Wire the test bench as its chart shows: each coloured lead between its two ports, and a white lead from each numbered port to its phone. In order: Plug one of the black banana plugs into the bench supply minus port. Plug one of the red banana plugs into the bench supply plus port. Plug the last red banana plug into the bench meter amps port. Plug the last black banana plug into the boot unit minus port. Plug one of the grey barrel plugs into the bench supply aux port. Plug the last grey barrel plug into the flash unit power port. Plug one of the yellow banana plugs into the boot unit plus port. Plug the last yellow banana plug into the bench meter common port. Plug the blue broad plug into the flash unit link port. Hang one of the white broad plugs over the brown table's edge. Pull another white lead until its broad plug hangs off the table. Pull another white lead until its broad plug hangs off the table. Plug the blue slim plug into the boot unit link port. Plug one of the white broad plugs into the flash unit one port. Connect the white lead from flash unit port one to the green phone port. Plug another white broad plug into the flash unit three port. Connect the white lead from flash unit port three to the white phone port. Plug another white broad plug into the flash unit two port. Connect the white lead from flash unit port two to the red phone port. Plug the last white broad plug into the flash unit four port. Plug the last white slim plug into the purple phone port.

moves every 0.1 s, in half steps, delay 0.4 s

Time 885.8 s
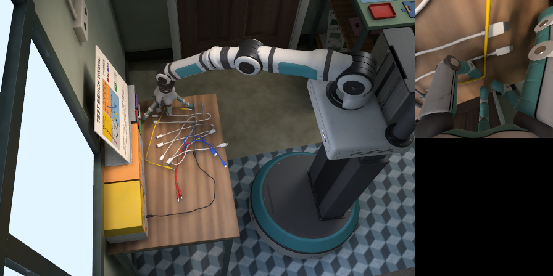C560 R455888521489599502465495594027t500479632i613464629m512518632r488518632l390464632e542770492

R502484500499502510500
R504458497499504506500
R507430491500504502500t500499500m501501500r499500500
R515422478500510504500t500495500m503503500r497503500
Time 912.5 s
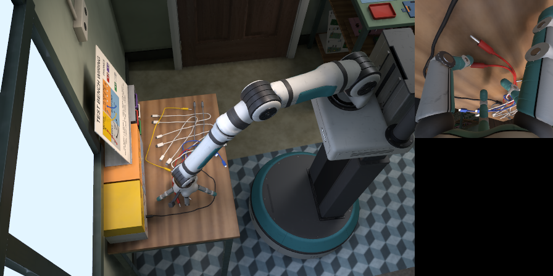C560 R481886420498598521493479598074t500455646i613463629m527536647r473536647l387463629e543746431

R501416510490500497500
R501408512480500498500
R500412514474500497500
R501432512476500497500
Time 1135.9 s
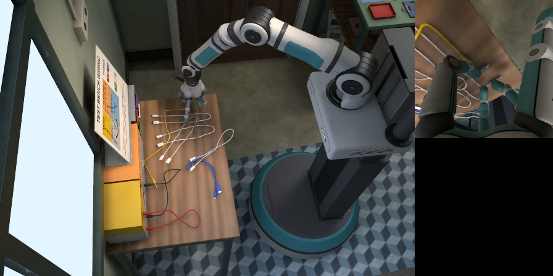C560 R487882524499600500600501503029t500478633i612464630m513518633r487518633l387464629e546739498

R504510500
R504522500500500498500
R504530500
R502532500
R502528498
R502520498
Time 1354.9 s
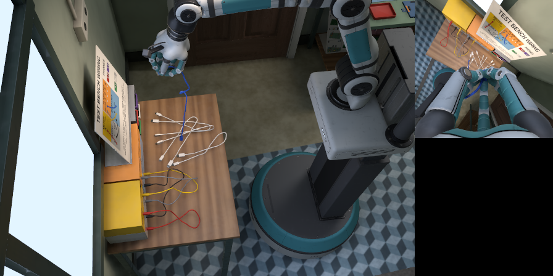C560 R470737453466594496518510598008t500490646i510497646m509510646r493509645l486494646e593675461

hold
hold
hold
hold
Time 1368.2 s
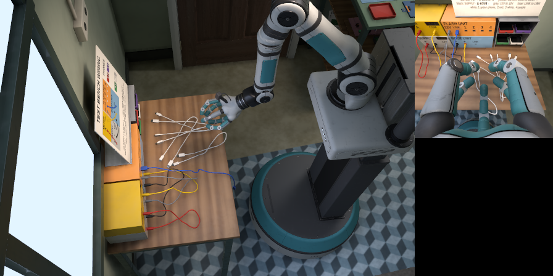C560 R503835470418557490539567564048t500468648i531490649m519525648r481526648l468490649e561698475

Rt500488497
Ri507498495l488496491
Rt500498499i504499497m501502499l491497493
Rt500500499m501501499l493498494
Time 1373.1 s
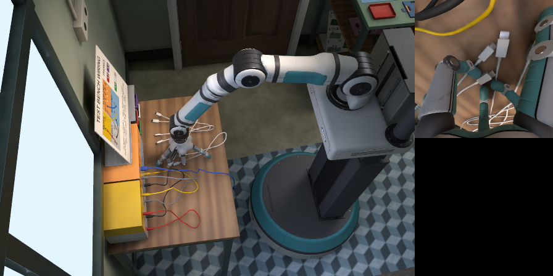C560 R475892460500600500483500599028t500478633i612463629m513517631r487518633l388463629e537748461

Rt500501499m500499500r501499499
Rt500506496i497501503m497495497r504495496l503501502
Rt500511492i495502505m494492494r507490492l506502505
Rt500514490i494502505m492490492r508488490l506502505
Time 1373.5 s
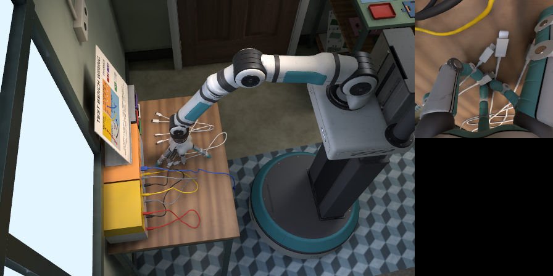C560 R475892461500600500483500599018t500484633i612463629m511515633r490513633l388463629e537748461

Ri494502505l506502505
Ri494502505l506502505
Ri494502505l506502504
Ri494502505l506502504
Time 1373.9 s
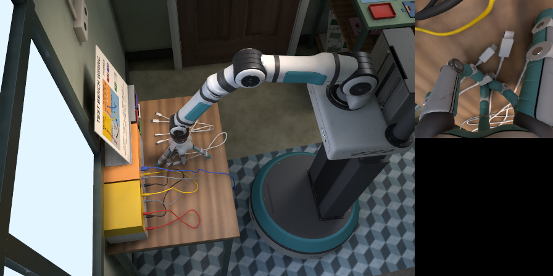C560 R475892460500600500483500599015t500486632i609465633m509514631r493514633l392465633e537748461

hold
Ri494502504l506502504
R504492500
R504478500
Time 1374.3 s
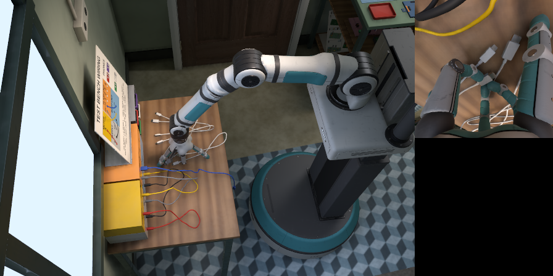C560 R475892460500600500483500599014t500486632i606466636m507514631r493514633l395466636e537748461

R504450500i494502504l507502504
R504420500i494502504l507502504
R506398501500498500500
R508384499500496498500l505502503
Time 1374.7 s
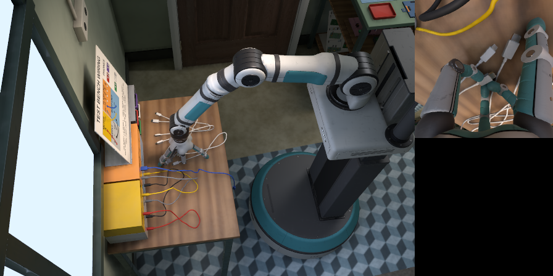C560 R475891460500600500483500599014t500486632i601467639m507514631r493514633l400468639e537747461

R508376499500488500500l505502503
R508374499500478502500
R510376499500462502500
R508376499500444502500
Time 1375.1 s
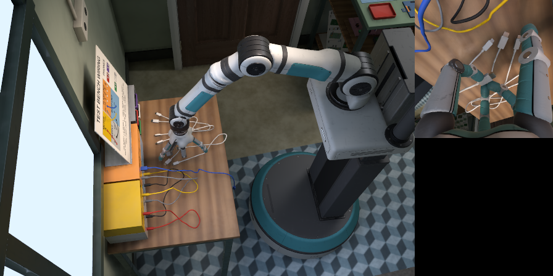C560 R476873460500600500482500598014t500486632i595469643m507514631r493514633l406470642e540733461

R508376499501432504500
R508376499503424508500
R508376499505420509500
R508376499507418509500
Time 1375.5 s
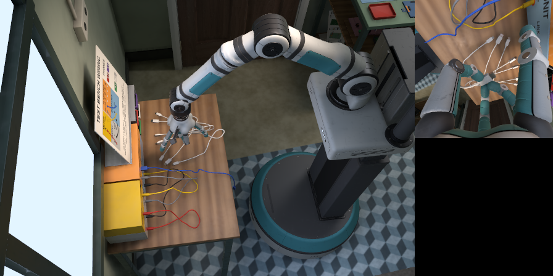C560 R478846460498600500461499592014t500486632i594470643m507514631r493514633l410471645e549712461

R508376499509418511500
R508376499509420511500
R506376497511420511500
R506378497513420512500
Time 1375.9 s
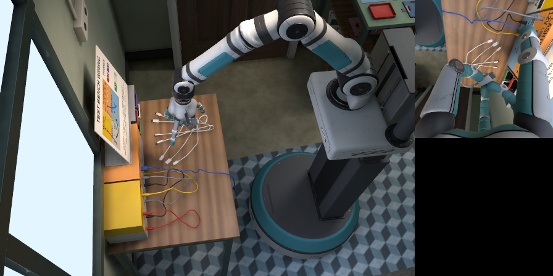C560 R479816459490600500413492549014t500486632i594470643m507514631r493514633l411471645e567691461

R507382495515422510500
R505386493517424510500
R503386492517424508500
R503384490519424508500
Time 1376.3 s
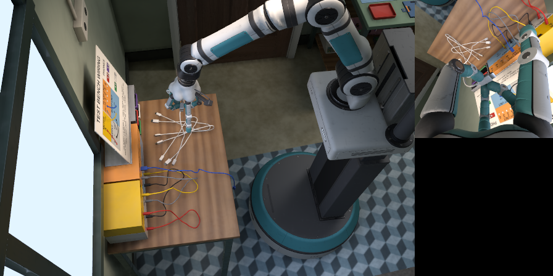C560 R480792458482598499402482497014t500486632i594470643m507514631r493514633l411471645e579682461

R502388484519424508500
R503392474519424508500
R500410454517432506500
R496434431514442504500
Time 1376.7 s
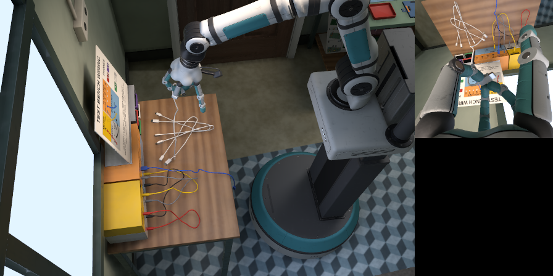C560 R481767456475597499422479441014t500486632i594470643m507514631r493514633l411471645e592676461

R494462417510454501500
R493482410506466501500
R493494408502474500500
R494498406500478500500
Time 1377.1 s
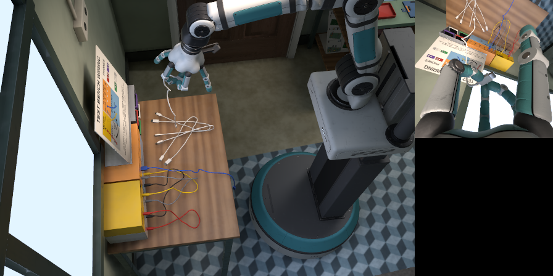C560 R480744446471596497470488406014t500486632i594470643m507514631r493514633l411471645e599673460

R494498406500478502500
R493498408500478502500
R495498411500478502500
R495498413500480502500
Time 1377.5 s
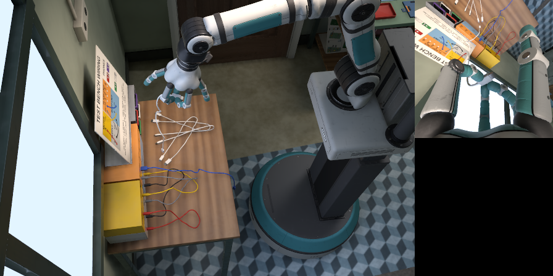C560 R478742425472596494491491401014t500486632i594470643m507514631r493514633l411471645e595675455

R496498431500484502500
R497498455500490502500
R500496480500494502500
R503498494
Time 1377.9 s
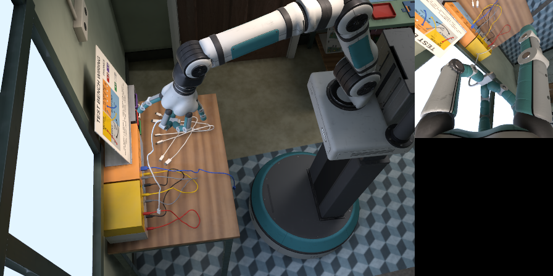C560 R477742404472596490507492401014t500486632i594470643m507514631r493514633l411471645e589678448

hold
hold
hold
hold
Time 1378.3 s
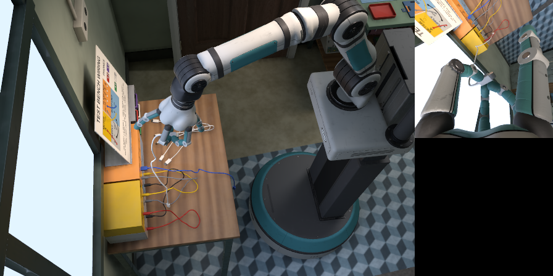C560 R476742397472595489513493401014t500486632i594470643m507514631r493514633l411471645e587680446

hold
hold
hold
hold
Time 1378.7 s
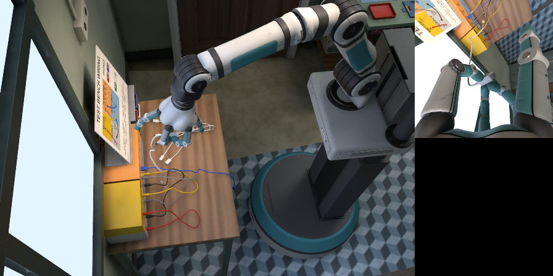C560 R476742397472595489513492401014t500486632i594470643m507514631r493514633l411471645e587680446

hold
hold
hold
hold
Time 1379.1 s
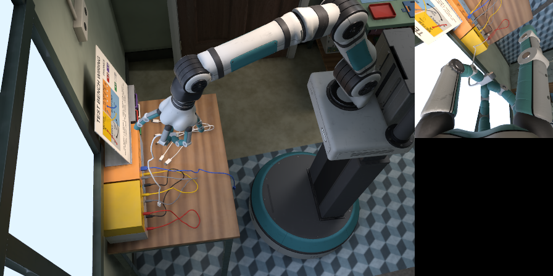C560 R476742397472595489513492401014t500486632i594470643m507514631r493514633l411471645e587680446

hold
hold
hold
hold
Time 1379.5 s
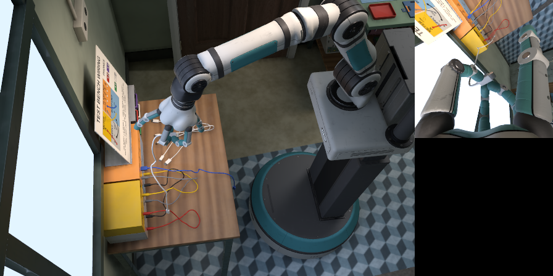C560 R476742397472595489513492401014t500486632i594470643m507514631r493514633l411471645e587680446

hold
hold
hold
hold
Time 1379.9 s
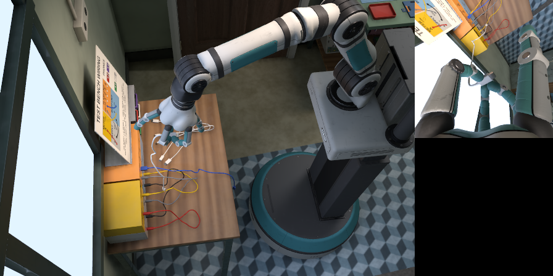C560 R476742397472595489513492401014t500486632i594470643m507514631r493514633l411471645e587680446

hold
hold
hold
hold
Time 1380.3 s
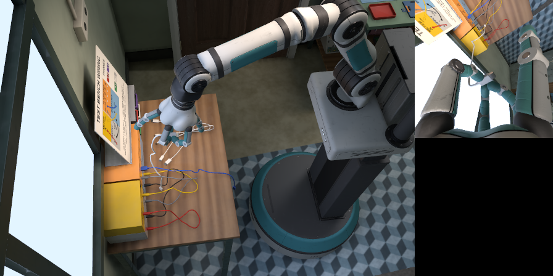C560 R476742397472595489513492401014t500486632i594470643m507514631r493514633l411471645e587680446

hold
hold
hold
hold
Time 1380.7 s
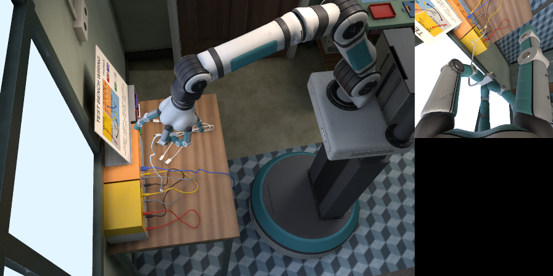C560 R476742397472595489513492401014t500486632i594470643m507514631r493514633l411471645e587680446

Rm497489493r506487490
hold
hold
hold
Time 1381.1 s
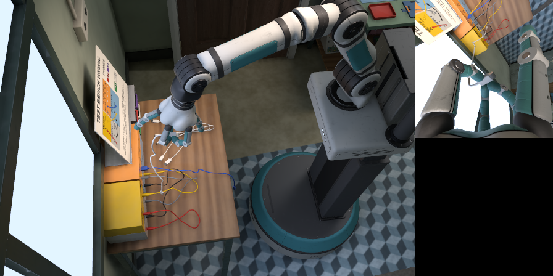C560 R476742397472595489513492401014t500486632i594470643m507514631r493514633l411471645e587680446

hold
hold
hold
hold
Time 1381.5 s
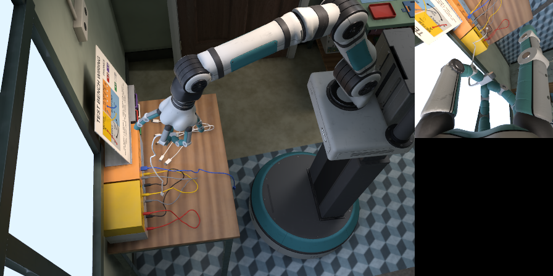C560 R476742397472595489513492401014t500486632i594470643m507514631r493514633l411471645e587680446

hold
hold
hold
hold
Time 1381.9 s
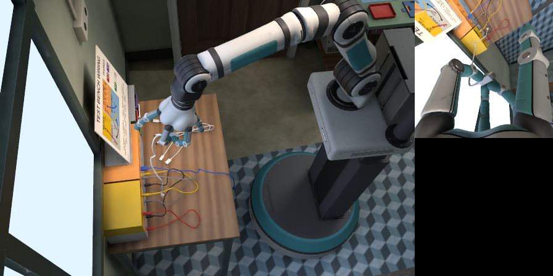C560 R476742397472595489513492401014t500486632i594470643m507514631r493514633l411471645e587680446

hold
hold
hold
hold
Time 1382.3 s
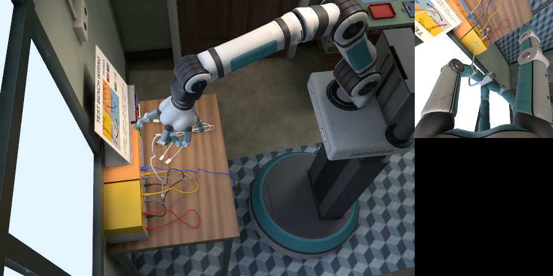C560 R476742397472595489513492401014t500486632i594470643m507514631r493514633l411471645e587680446

hold
hold
hold
hold
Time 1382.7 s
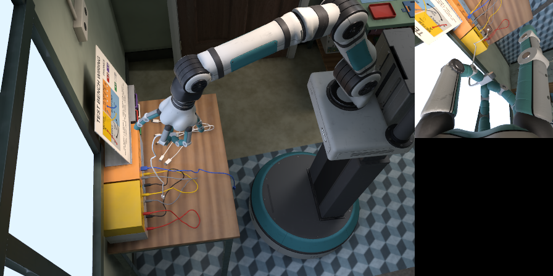C560 R476742397472595489513492401014t500486632i594470643m507514631r493514633l411471645e587680446

hold
hold
hold
hold
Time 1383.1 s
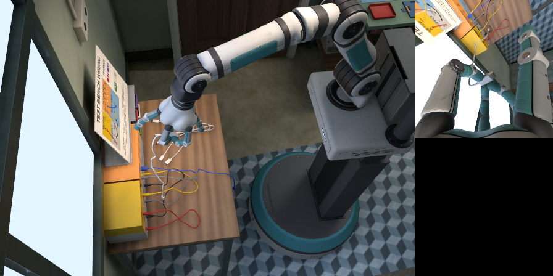C560 R476742397472595489513492401014t500486632i594470643m507514631r493514633l411471645e587680446

hold
hold
hold
R488498497
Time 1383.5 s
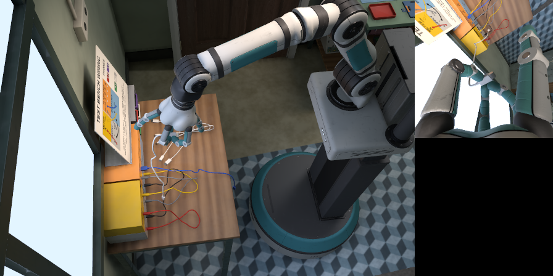C560 R476742397472595489513492401014t500486632i594470643m507514631r493514633l411471645e587680446

R477504491498500502500
R481526492498500500500
R492546497500500496500
R500554502
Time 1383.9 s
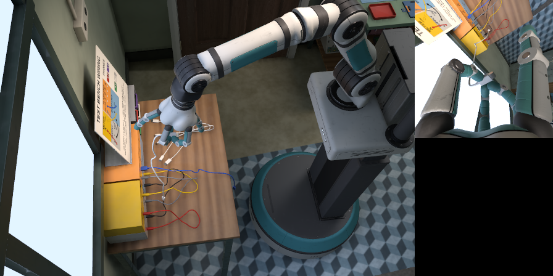C560 R475742397472595489513492401014t500486632i594470643m507514631r493514633l411471645e586680445

R502554502500500496500
R504550502
R502548502500500498500
R502542502
